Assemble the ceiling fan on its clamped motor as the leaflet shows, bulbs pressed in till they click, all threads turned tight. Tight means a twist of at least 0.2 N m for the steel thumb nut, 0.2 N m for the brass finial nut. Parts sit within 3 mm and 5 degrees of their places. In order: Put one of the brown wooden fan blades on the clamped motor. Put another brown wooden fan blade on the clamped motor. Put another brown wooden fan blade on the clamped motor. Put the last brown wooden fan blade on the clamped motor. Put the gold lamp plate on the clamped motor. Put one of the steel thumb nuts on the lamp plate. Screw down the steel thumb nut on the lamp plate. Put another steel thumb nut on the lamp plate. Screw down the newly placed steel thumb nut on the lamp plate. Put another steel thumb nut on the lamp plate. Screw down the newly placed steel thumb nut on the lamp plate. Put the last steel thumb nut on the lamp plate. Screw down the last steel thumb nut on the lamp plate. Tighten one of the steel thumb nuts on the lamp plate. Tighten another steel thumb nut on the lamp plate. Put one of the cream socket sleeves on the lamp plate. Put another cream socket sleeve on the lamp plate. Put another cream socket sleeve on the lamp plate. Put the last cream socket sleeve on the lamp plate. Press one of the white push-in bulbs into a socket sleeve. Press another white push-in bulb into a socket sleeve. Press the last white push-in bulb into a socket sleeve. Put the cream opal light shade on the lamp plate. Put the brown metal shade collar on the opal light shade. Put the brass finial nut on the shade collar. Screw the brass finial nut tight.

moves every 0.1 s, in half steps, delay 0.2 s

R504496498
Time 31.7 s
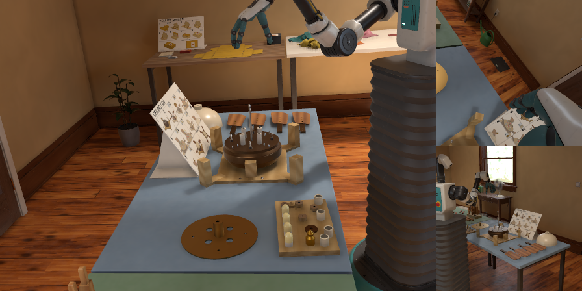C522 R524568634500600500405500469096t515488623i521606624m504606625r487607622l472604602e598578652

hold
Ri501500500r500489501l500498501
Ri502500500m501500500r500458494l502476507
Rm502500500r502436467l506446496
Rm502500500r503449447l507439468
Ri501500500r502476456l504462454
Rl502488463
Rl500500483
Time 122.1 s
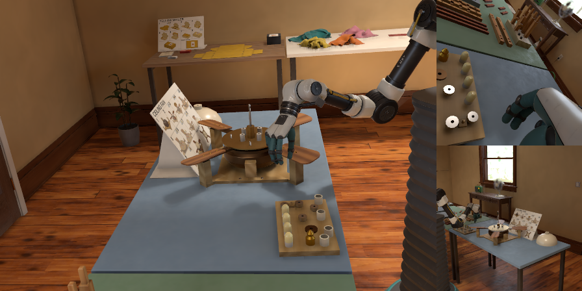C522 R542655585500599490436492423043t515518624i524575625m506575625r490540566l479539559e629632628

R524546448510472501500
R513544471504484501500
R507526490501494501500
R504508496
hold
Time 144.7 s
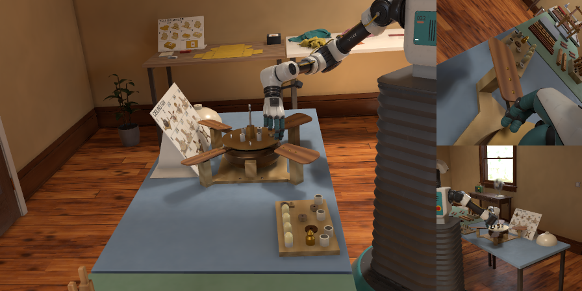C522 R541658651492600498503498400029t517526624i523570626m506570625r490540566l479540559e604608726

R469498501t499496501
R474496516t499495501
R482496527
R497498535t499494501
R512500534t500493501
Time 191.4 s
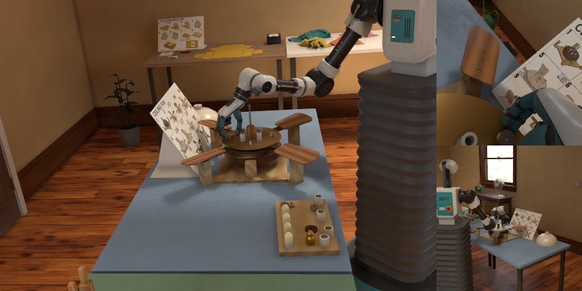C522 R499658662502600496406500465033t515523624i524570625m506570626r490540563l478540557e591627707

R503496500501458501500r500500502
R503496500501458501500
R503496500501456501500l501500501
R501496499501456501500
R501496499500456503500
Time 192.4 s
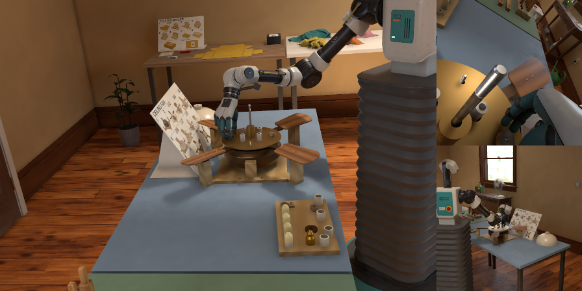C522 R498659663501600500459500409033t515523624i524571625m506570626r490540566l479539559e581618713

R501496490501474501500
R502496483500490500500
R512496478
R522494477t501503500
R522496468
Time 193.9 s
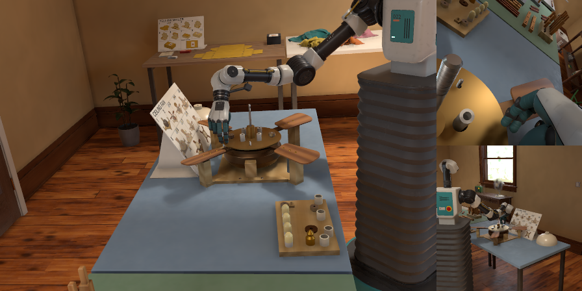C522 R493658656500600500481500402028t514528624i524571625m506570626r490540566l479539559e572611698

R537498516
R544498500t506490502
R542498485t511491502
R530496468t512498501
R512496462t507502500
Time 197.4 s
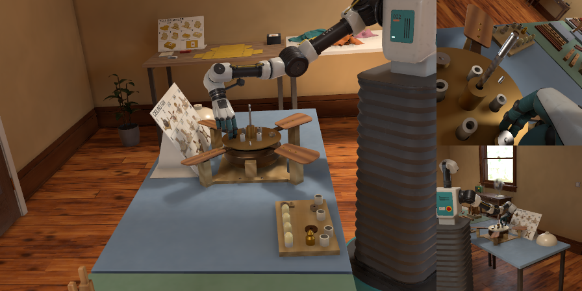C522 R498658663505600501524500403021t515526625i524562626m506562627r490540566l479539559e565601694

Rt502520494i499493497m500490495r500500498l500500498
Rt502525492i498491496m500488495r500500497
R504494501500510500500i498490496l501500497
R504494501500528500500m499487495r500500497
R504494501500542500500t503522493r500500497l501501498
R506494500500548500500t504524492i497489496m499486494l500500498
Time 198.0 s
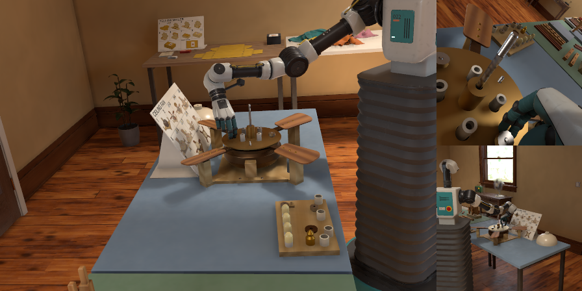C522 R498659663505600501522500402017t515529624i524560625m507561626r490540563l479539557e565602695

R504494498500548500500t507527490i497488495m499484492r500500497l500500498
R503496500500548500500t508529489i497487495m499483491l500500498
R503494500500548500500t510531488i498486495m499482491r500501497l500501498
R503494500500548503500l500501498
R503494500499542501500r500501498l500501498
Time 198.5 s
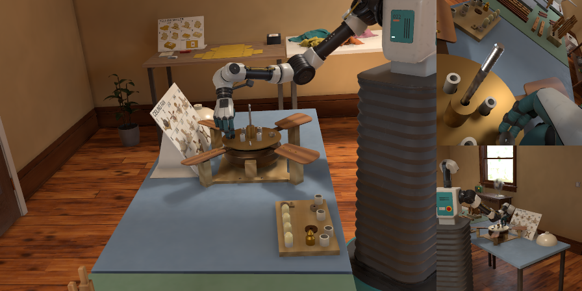C522 R499659663506600499482500402016t511529624i524560625m505561626r490540560l479540554e574613708

R504494498500530500500
R503494497500520500500
R503494497500516500500t512530488i496486494r499501499l500501499
R503494500500516500500
R503494500500516500500
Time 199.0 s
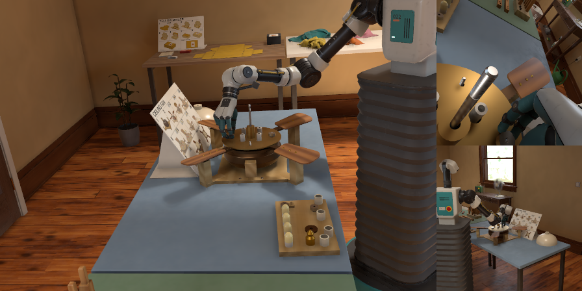C522 R499658663505600497453500412015t510530624i525559625m503561626r490541557l478541551e580618713

R503494500501518501500t513531488r500502499
R504494498501518501500
R504494498500516500500
R503496500500516500500t514531487i497485494
R503494500500518500500
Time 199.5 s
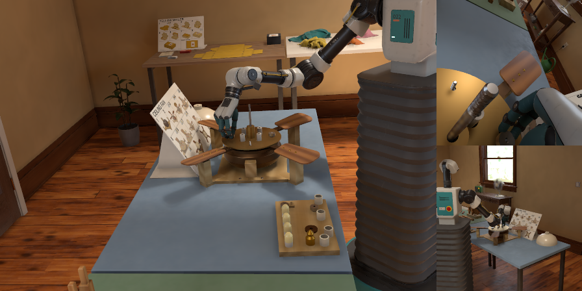C522 R499658663504600497441500419015t510530624i524559625m503561626r490543556l478542551e583620714

R504494498500518500500
R504494498500518500500t515531487
R504494498500518500500
R504494498500518500500
R503496500500498500500t516532487
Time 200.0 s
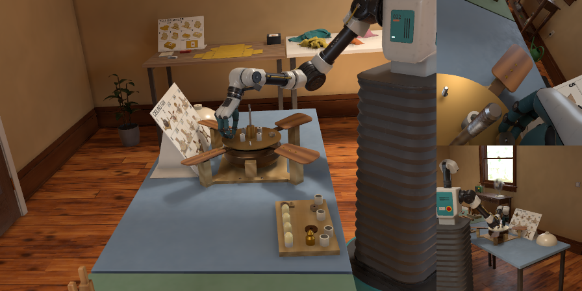C522 R498658662504600496430500429016t510530624i524559625m503561626r490543556l478542551e585622714

Rt508530488m502482491
Rt503528488m502482491
hold
Rt501528489
Rt500524491i498488495m501484493
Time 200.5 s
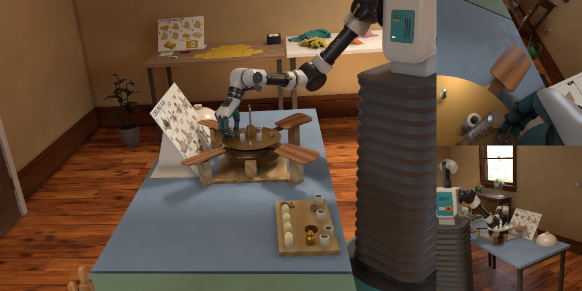C522 R498658662504600496429500430014t521531624i524558625m506561626r490543556l478542551e585622714

Rt500510497i499495498m501493497
Rt500499500i500501500m499500500
Rt500498500i500503500m498502500
Rt500496500i500504500m499504500
Rt498492500i500510500m500509499r500498504l500498503
Rt496493500i500510500m501509499
Rt495497500i500506500m501505499r500498507l501498506
R504494498m501501500r500500504l500500504
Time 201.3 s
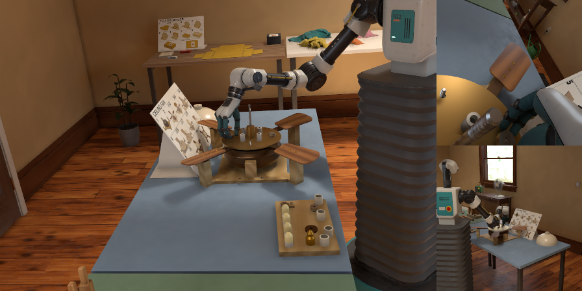C522 R499658663504600496429500430028t520525624i524567625m505568626r490542557l478541552e585622714

R504478498m501499500r500500504l501500502
R503456500t499500500l500500502
R501430499r500500502
R501416499r500500502
R501410499l500500501
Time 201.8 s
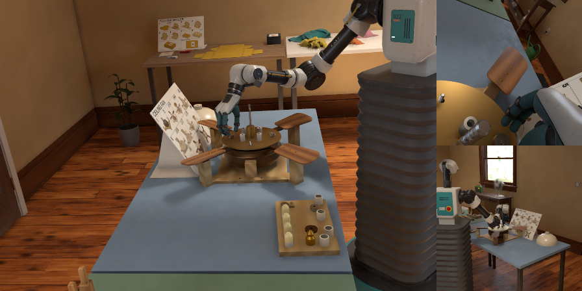C522 R499653663504600496429500430033t516523624i524570625m506571625r490541564l478540557e585621715

R503410500r500499501
R503420500r500499501l501500501
R503430500
R503456500
Rl500499501
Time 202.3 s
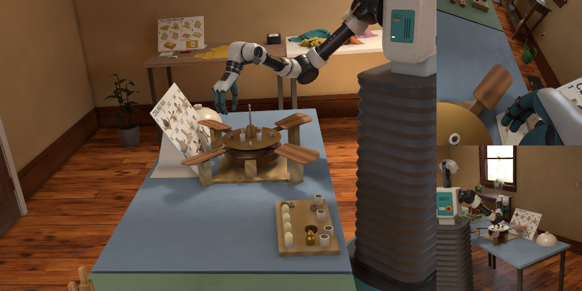C522 R499632662504600496428500430033t516523624i524570625m506571625r490540566l479540559e579615717

hold
hold
R503496497
B501504500
B503512500
B506522500
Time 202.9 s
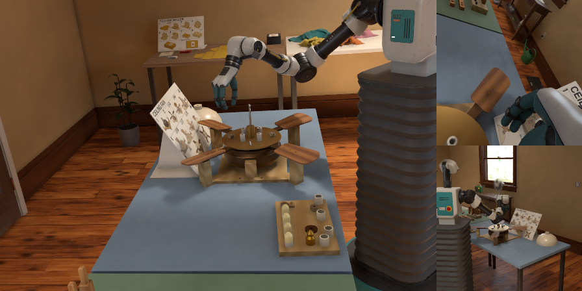C522 R499628663504600496429500430033t516523624i524570625m506571625r490540566l479539560e577613717

B508533500
B511543500
B513551500
B514557500
R500498500 B515562500
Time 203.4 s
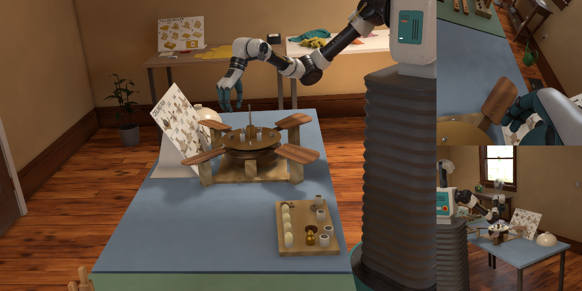C522 R504628650504600496429500430033t516523624i524570625m506571625r490540566l478539560e583613704

B517567500
B518569500
B517568500
B517568501
B516564501
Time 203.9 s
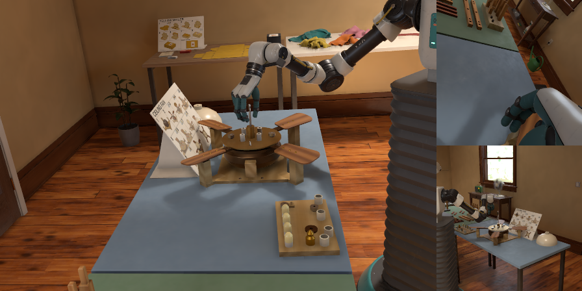C522 R518628619504600496429500430033t516523624i524570625m506571625r490540566l478539560e596613674

B515559500
B513553500
B512547500
B509538500
B507528500
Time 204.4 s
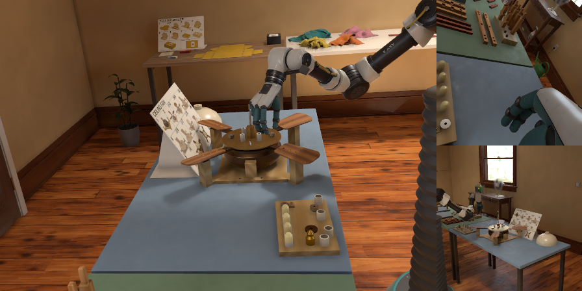C522 R531628589504600496429500430033t516523624i524570625m506571625r490540566l478539560e610613644

B504518500
hold
hold
hold
hold
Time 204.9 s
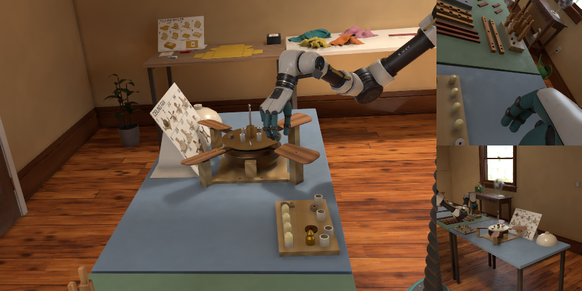C522 R537628576504600496429500430033t516523624i524570625m506571625r490540566l478539560e616613632

hold
hold
hold
hold
hold
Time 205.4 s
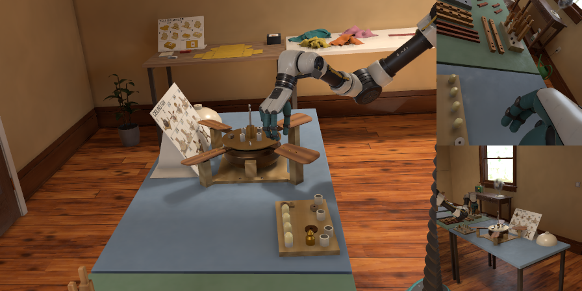C522 R537628577504600496429500430033t516523624i524570625m506571625r490540566l478539560e615613631

hold
hold
R517520488501506501500t499498500i500502500m500502500
R533548477501514501500
R550576465501522501500m500501500
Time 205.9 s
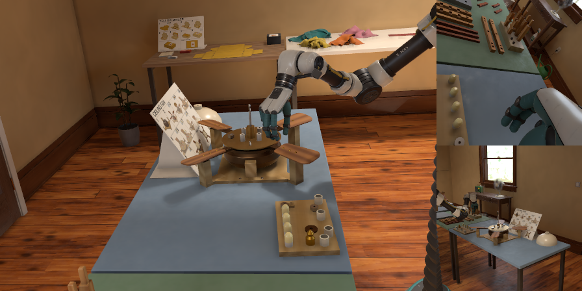C522 R537628577504600496429500430033t516523624i524570625m506571625r490540566l478539560e615613631

R558588459503526503500
R567596453506528503500
R569594450506530503500
R564588453504530504500
R551580463503524503500
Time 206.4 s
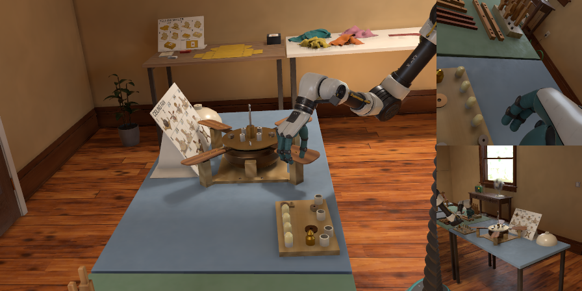C522 R549648568502600498417500445036t515521624i524572625m506572625r490540566l479539560e632629621

R531568479503514500500
R514558491
R503532497501502501500
hold
hold
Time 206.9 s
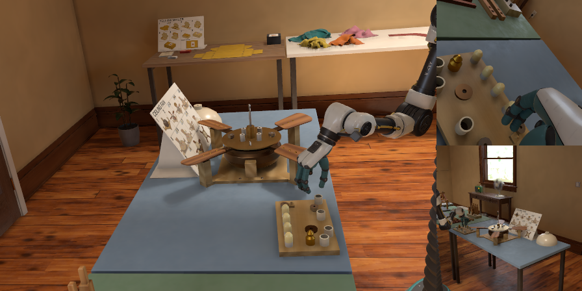C522 R559668560501600500408501460036t515521624i524572625m506572625r490540566l479539560e649637608

hold
hold
R503516500
R501536499
R501550499
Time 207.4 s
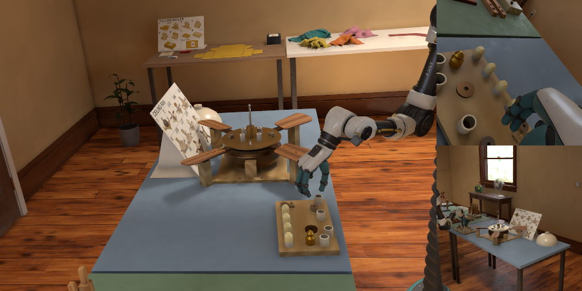C522 R559670560500600500408500460036t515521624i524572625m506572625r490540566l479539560e650637608

R501550499499498501500
R503542500
R503528500
R501514499
hold
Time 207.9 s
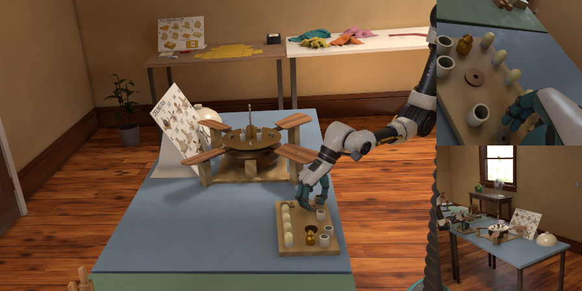C522 R559682560500600500409500460036t515521624i524572625m506572625r490540566l479539560e652638608

hold
hold
Rt500512500i500489500m500488500
hold
Rt500505500i500495500m500496500
Rt501504499i499500500m500499499r500500499l500500499
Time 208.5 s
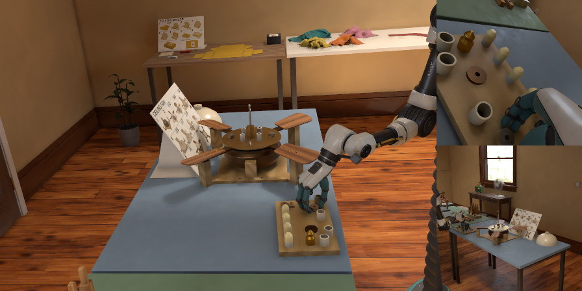C522 R559684560500600500409500460026t515526624i524567625m506566626r490540566l479539560e652638608

Rt501510497i499498499m500496498r500500497l501500497
Rt501513496i499495498m500493497
R501482501i499494498r500500497l501501497
R500456503500502500500t501512497i499493498m499492497r500500497l501501497
R489436520501504499500
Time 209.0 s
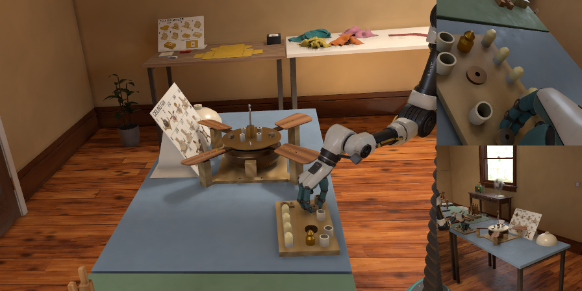C522 R559684560500600500409500460019t515531624i523565625m506564625r490540563l479539557e652638608

R473430549501506499500r500500497l500500498
R457436575503508497500r500500497l500500498
R449446592501512496500
R445452599501512496500r500501497l500501498
R445456602500512497500
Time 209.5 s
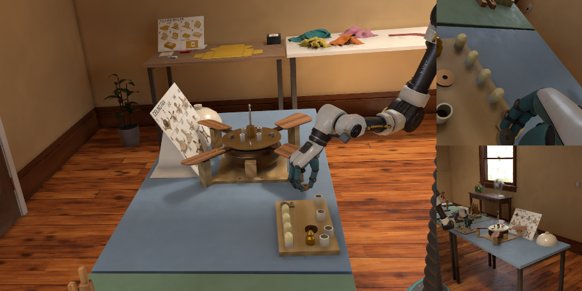C522 R553669572501600501407502464018t515530624i523564625m505563625r490540559l479540553e645636616

R446460600501514499500
R445460602500514500500t500513497r499501499l500501499
R446462603499514501500
R445464605497516503500
R448466605497516503500t500513496r500502499
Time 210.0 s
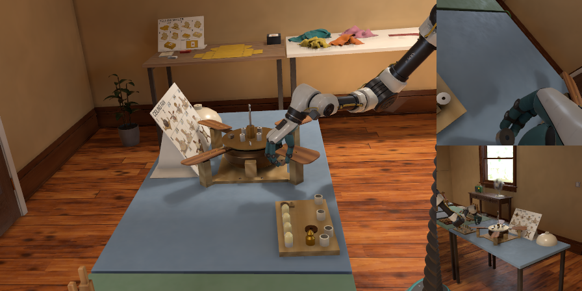C522 R538659599503600500403503476018t515531624i523564625m505563625r490541557l478541551e631623640

R449466606500514503500
R448468605500514503500
R448470605500516503500
R453474596502514504500
R460480583503512503500
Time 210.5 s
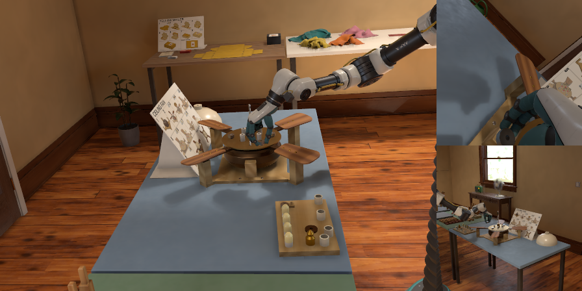C522 R523651626502600498401501489018t514531624i523564625m505563625r490543556l478541551e624606657

R473498557503508503500
R488524527
R502534504
hold
hold
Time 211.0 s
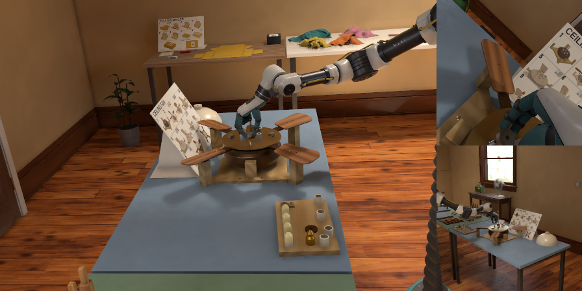C522 R516652642500600499400500497018t514531624i523564625m505563625r490543556l478541551e620601658

hold
hold
R501498499
R503498497501502499500
hold
R503500497501500499500
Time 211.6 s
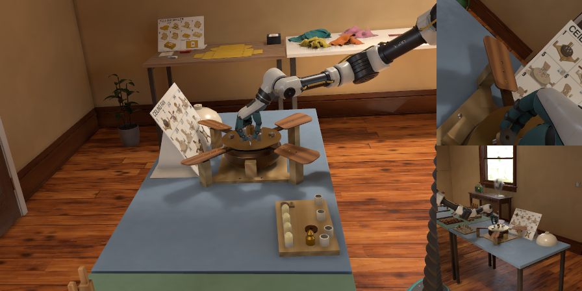C522 R516654642500600500400500497018t514531624i523564625m505563625r490543556l478541551e621603656

R501504499
R503508500
R503506500
R504506498
R504506498
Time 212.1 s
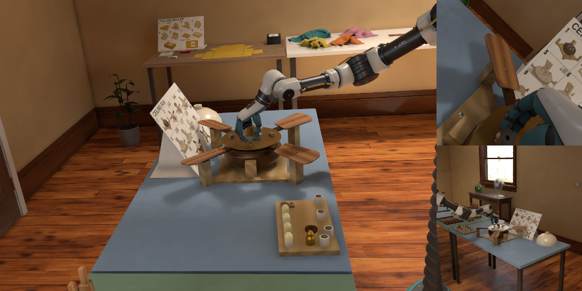C522 R516656642501600501400501497018t514531624i523564625m505563625r490543556l478541551e620604655

R503508500
R503506500
R503502500
hold
hold
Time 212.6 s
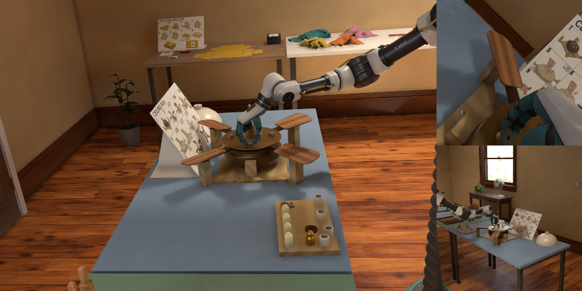C522 R516658642501600501400501497018t514531624i523564625m505563625r490543556l478541551e620605653

Rt500506498i500497499m500497499
Rt500499500i500499500m500499500
Rt500498500i500502500m500502500
Rt500496500i500504500m500504500
Rt500494500i500507500m500506500r500499502l500499501
Ri500507500r500497503l501497503
Rt501497500i500503500m501503500r500499505l500498505
Ri500499500r500499503l500499503
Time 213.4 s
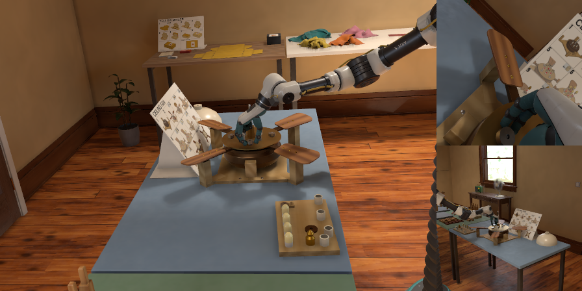C522 R516659642501600501400501497029t514525624i524569625m505568625r490542557l478541552e620606653

R503496497506500503500i500498500r500501505l500500502
R501496496514500505500r500499505l501500502
R496498493514500505500r500499505
R483496495
R479496491l500500502
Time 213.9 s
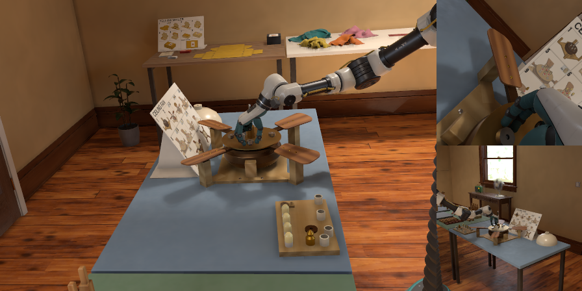C522 R516659642499600507400499497032t515523624i524570625m506570625r490541564l479539557e621607653

R483496481
R484498476l500500502
R477498481t502509499
R470496491t502512499
R469496504t501515499
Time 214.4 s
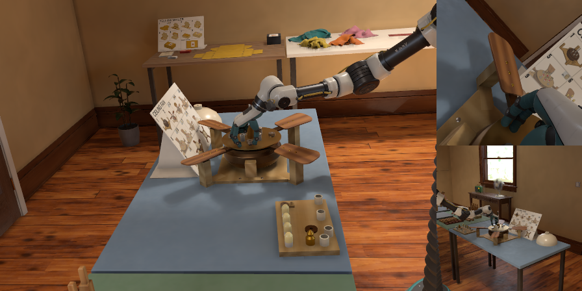C522 R511659639498600508400499497041t514514625i524570625m506570625r490540566l479539559e617609644

R478496520t498515498
R491496530t496510498
R507496534t495504499
R521494528t496500500
R529494516t497497501
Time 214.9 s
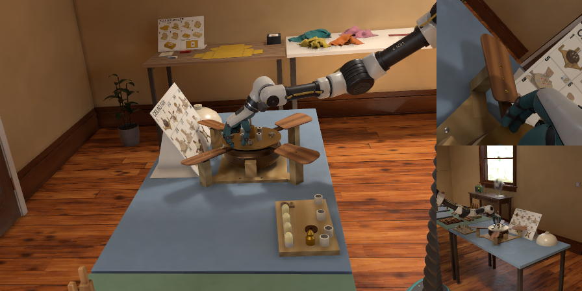C522 R505659641498600508400499497024t517531623i524570625m506570625r490540566l479539559e611605636

R533496503t499494501
R532498489t500492502
R526498478t502491502
R516498468t505490502
R502496463500500500500t508493501
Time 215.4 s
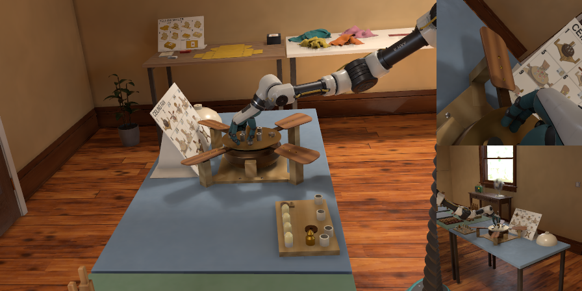C522 R511659644498600509400498497026t509529623i524570625m506570625r490540566l479539559e617607646

R488496466t510497501
R474496475t510503500
R469496489t507508500
R470496505t504511499
R479498519t500513499
